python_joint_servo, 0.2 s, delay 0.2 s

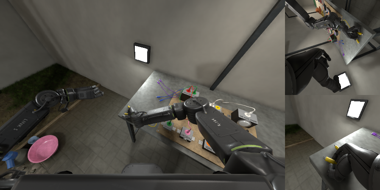R joints 63 10 -113 88 7 -53 137, 471 114 -17, 5 51 -86, 100 -10 0, 7, tips 15 25 90, 15 54 91, 5 36 63, -8 34 56, -18 33 50. L joints -3 64 1 120 -81 41 73, 493 261 221, 86 -13 -50, 15 99 0, 32, tips 12 -9 91, 13 -70 92, 5 -37 62, -8 -34 56, -18 -33 49. Torso joints 821. Base. Head 0 50. Camera 130 2 621, 64 0 -77, 0 -100 0
right.servo_j([1.105, 0.167, -1.975, 1.536, 0.127, -0.918, 2.392])
right.gripper.move(0.007)
right.move_thumb(0.015, 0.025, 0.090)
right.move_index(0.015, 0.054, 0.091)
right.move_middle(0.005, 0.036, 0.063)
right.move_ring(-0.008, 0.034, 0.056)
right.move_little(-0.018, 0.033, 0.050)
left.servo_j([-0.053, 1.113, 0.010, 2.100, -1.419, 0.708, 1.281])
left.gripper.move(0.032)
left.move_thumb(0.012, -0.009, 0.091)
left.move_index(0.013, -0.070, 0.092)
left.move_middle(0.005, -0.037, 0.062)
left.move_ring(-0.008, -0.034, 0.056)
left.move_little(-0.018, -0.033, 0.049)
torso.move(0.821)
base.move(0.000, 0.000, 0.000)
head.move(0.001, 0.873)

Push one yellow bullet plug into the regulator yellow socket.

right.servo_j([1.104, 0.167, -1.975, 1.534, 0.126, -0.917, 2.392])
right.gripper.move(0.000)
right.move_thumb(0.015, 0.030, 0.090)
right.move_index(0.016, 0.049, 0.091)
right.move_little(-0.018, 0.034, 0.050)
left.servo_j([-0.052, 1.113, 0.009, 2.099, -1.419, 0.709, 1.281])
left.move_thumb(0.013, -0.008, 0.092)
left.move_ring(-0.008, -0.034, 0.055)
head.move(-0.002, 0.874)
